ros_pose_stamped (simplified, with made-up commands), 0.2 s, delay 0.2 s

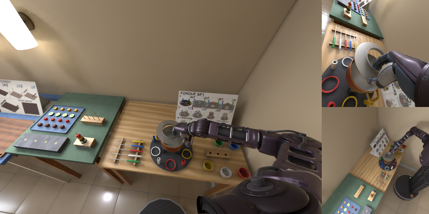R 408 -211 234, 0 3 -100, 90 43 1, 25, tips 12 19 104, 20 56 105, 6 57 105, -9 36 47, -18 35 43. Base. Head -17 47. Camera 125 -26 822, 65 -20 -73, -29 -96 0
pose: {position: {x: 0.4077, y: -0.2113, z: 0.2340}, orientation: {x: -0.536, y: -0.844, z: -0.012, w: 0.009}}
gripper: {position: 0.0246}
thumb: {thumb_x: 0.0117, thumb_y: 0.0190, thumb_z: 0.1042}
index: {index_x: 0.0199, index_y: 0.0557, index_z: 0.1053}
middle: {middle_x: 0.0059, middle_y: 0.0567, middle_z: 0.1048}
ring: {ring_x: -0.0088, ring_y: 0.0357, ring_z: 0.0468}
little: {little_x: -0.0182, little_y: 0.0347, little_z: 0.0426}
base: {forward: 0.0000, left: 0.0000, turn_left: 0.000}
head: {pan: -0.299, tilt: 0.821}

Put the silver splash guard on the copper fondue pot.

pose: {position: {x: 0.4079, y: -0.2116, z: 0.2343}, orientation: {x: -0.536, y: -0.844, z: -0.013, w: 0.009}}
gripper: {position: 0.0095}
thumb: {thumb_x: 0.0141, thumb_y: 0.0357, thumb_z: 0.0996}
index: {index_x: 0.0188, index_y: 0.0469, index_z: 0.1027}
middle: {middle_x: 0.0053, middle_y: 0.0493, middle_z: 0.1022}
ring: {ring_x: -0.0085, ring_y: 0.0355, ring_z: 0.0469}
little: {little_x: -0.0178, little_y: 0.0347, little_z: 0.0425}
base: {forward: -0.0044, left: 0.0108, turn_left: -0.053}
